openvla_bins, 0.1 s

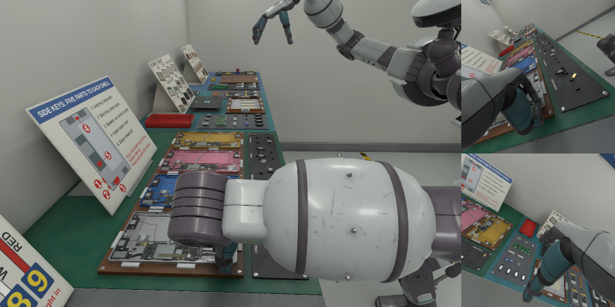R 182 -485 1291, 1 91 41, -100 -3 9, 119, tips 21 -14 152, 30 130 154, 6 130 155. L -9 210 596, 6 87 48, 7 48 -88, 0, tips 24 -45 133, 27 -72 135, 9 -54 91. Base. Camera 444, -1 -91 -41

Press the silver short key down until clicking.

128 128 128 128 128 128 255 128 128 128 128 128 128 128 128 128 128 128 129 128 128 128 0 128 128 128 128 128 128 128 128 128 128 128 128
